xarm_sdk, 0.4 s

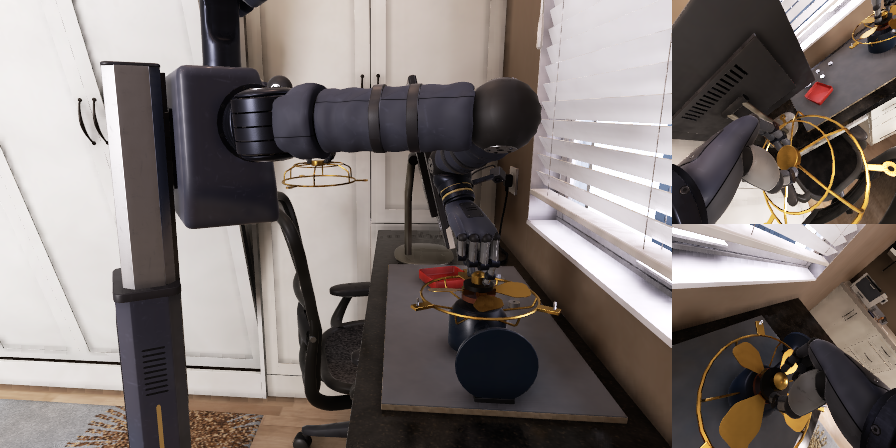R 464 -289 159, 0 0 -100, -17 -99 0, 21, tips 16 21 124, 15 72 125, 6 43 74, -10 40 66, -21 39 59. L 404 322 326, 0 0 -100, -87 49 1, 33, tips 15 -24 124, 23 -71 126, 7 -72 125, -10 -43 56, -22 -42 51. Base. Camera -117 -932 454, 41 89 -23, 91 -42 -2
right.set_servo_cartesian([463.9, -288.7, 159.2, -179.8, 0.0, -9.6])
right.set_gripper_position(190)
right.move_thumb(15.6, 21.2, 124.4)
right.move_index(15.4, 72.2, 125.1)
right.move_middle(6.5, 43.1, 74.4)
right.move_ring(-9.9, 40.4, 66.1)
right.move_little(-21.2, 38.9, 59.2)
left.set_servo_cartesian([404.3, 321.7, 325.7, 179.7, 0.1, -119.5])
left.set_gripper_position(291)
left.move_thumb(15.4, -23.7, 124.3)
left.move_index(22.6, -71.4, 125.5)
left.move_middle(6.7, -71.8, 125.4)
left.move_ring(-9.9, -43.2, 55.9)
left.move_little(-21.8, -41.7, 51.1)
base.move(0.0, 0.0, 0.0)

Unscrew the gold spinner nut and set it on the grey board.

right.set_servo_cartesian([464.1, -289.6, 158.6, -179.9, 0.1, -9.1])
right.set_gripper_position(103)
right.move_thumb(14.7, 28.7, 124.4)
right.move_index(14.5, 65.5, 125.1)
right.move_middle(5.7, 43.3, 73.7)
right.move_ring(-10.0, 40.2, 65.9)
right.move_little(-20.9, 38.9, 59.2)
left.set_servo_cartesian([404.3, 321.7, 326.0, 179.7, 0.1, -119.5])
left.set_gripper_position(155)
left.move_thumb(17.9, -42.7, 119.3)
left.move_index(23.6, -62.3, 123.5)
left.move_middle(5.2, -62.6, 122.2)
left.move_ring(-10.0, -43.4, 55.7)
left.move_little(-21.4, -41.7, 51.1)
